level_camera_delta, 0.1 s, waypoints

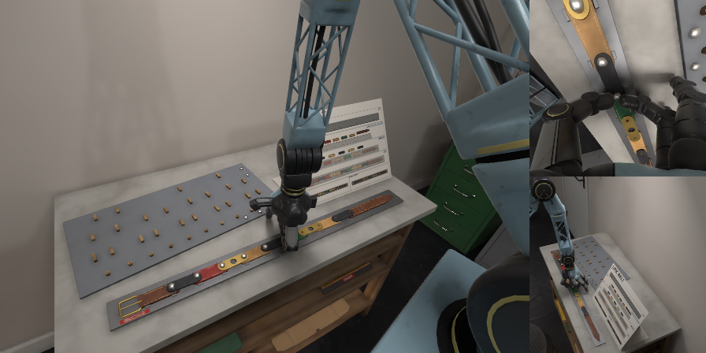R 91 607 546, -1 100 5, -12 -5 99, 6, tips 0 -17 158, 30 94 176, 0 13 160, -30 94 176. Camera 633, 3 59 81, 100 -6 0

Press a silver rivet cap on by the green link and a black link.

R500506500500500500494t500505498i500500500m500492496r500500500
